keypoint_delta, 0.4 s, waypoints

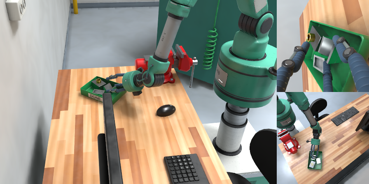R -120 840 1283, -70 49 53, 72 43 54, 59. Camera 894, 1 57 82, 100 -3 0

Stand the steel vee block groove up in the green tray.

R512430491499499501499500501
